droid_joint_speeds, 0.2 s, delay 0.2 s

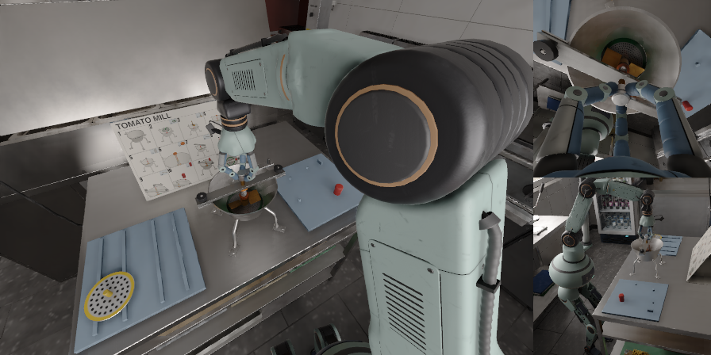R joints -16 15 84 -1 76 98, 463 136 232, -6 0 -100, 15 -99 -1, 16, tips 0 -16 145, 11 7 143, -18 9 146. Torso joints 243. Base. Camera 52 186 632, 67 -20 -71, -29 -96 0

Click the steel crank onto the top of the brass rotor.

[0.00, 0.00, 0.00, 0.00, -0.01, 0.00, 1.00, 0.005, -0.159, 0.108, 0.167, 0.100, 0.161, -0.200, 0.115, 0.185, 0.000, 0.000, 0.000, 0.00]
